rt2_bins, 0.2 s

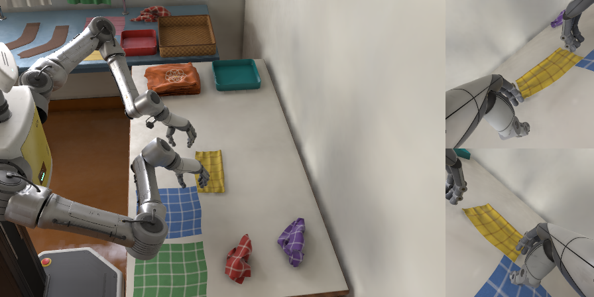R 595 82 52, 4 1 -100, 99 15 4, 46, tips 14 20 134, 25 82 135, 6 82 135, -11 82 131. L 570 303 49, 4 -1 -100, -100 7 -4, 45, tips 14 -20 134, 25 -81 136, 7 -82 136, -11 -82 131. Base. Camera 537 -1078 1288, 11 73 -68, 99 -13 2

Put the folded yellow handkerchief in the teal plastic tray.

0 128 128 128 128 128 128 143 128 128 128 128 128 128 128 128 128 128 128 128 129 128 129 128 128 128 144 128 128 128 128 128 128 128 128 128 128 128 128 128 128 128
